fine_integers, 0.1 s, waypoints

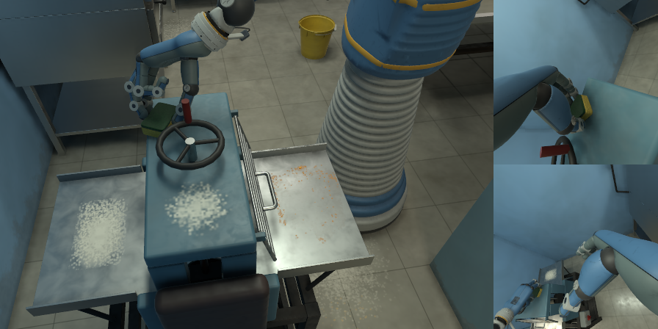R 830 -64 1386, -3 88 -47, 90 -17 -39, 154, tips 26 -17 196, 37 167 199, 7 168 200, -22 168 194. L 875 492 1133, 30 45 -84, -89 45 -7, 58, tips 26 -33 198, 42 -116 200, 11 -116 200, -19 -65 105. Camera 777 1251 1753, -10 -66 -74, -99 16 -1
83047,-6410,138617,-17838,-11563,-6565,15360,2632,-1732,19637,3711,16703,19850,696,16784,19960,-2207,16842,19371,87525,49153,113297,-13797,22061,3215,5768,2588,-3251,19840,4192,-11578,20015,1095,-11640,19959,-1854,-6471,10478

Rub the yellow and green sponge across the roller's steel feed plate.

83058,-6464,138612,-17837,-11571,-6580,15360,2631,-1732,19637,3712,16702,19851,695,16783,19960,-2208,16841,19372,87578,49120,113238,-13771,22011,3167,9996,2645,-1206,19840,4192,-13683,20017,1095,-13696,19959,-1854,-6472,10648
